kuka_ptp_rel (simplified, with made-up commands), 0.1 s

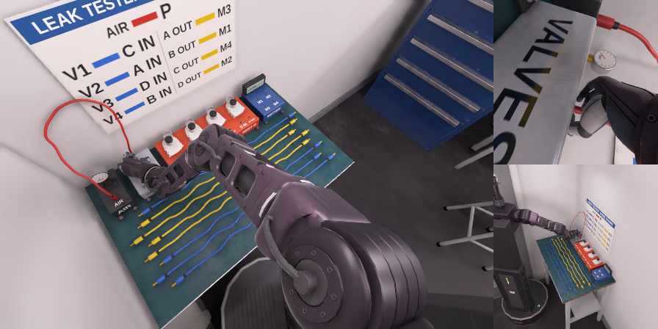R joints 33 55 -84 56 -38 -50 81, 471 -560 855, 19 -88 -44, 98 14 15, 14, tips 16 21 91, 14 60 91, 5 36 62, -9 34 57, -18 32 50. Torso joints 795. Base. Camera 168 -174 1525, -8 -44 -89, -99 10 4

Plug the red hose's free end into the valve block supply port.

PTP_REL {A1 0.19, A2 2.45, A3 0.08, A4 7.36, A5 3.84, A6 -3.42, A7 -5.75}
GRIP(12.9)
SET_thumb({thumb_x -1.2, thumb_y 1.5, thumb_z -1.2})
